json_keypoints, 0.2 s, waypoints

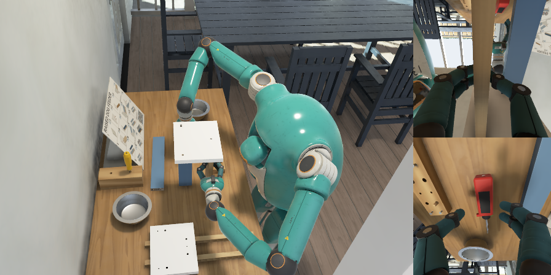R 335 -346 100, -8 -16 -98, 97 -23 -4, 62, tips 0 -40 145, 12 39 146, -12 39 146. L 312 -37 232, -19 -98 -2, 98 -19 3, 11, tips 0 14 145, 12 -14 146, -12 -13 146. Base. Camera 619 884 1283, -22 -70 -68, -96 27 4
{"right": {"points": [344.1, -327.0, 217.7, 295.3, -336.7, 101.1, 375.0, -355.5, 98.1], "thumb": [0.0, -40.2, 144.9], "index": [11.5, 38.8, 146.4], "middle": [-11.5, 38.8, 146.5]}, "left": {"points": [335.3, 81.0, 234.9, 327.5, -39.8, 232.8, 297.1, -33.8, 231.8], "thumb": [0.0, 14.3, 144.9], "index": [11.5, -14.2, 146.2], "middle": [-11.5, -13.5, 146.5]}, "base": [0.0, 0.0, 0.000]}

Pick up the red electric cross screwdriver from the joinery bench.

{"right": {"points": [343.5, -329.2, 217.9, 298.5, -341.4, 99.9, 379.3, -357.3, 99.5], "thumb": [0.0, -40.5, 145.0], "index": [11.5, 39.1, 146.1], "middle": [-11.5, 39.2, 146.2]}, "left": {"points": [335.2, 81.0, 235.6, 322.2, -38.7, 233.2, 302.2, -34.8, 232.5], "thumb": [0.0, -20.7, 122.9], "index": [11.5, 16.2, 128.8], "middle": [-11.5, 14.5, 132.3]}, "base": [-0.1, 0.0, 0.000]}
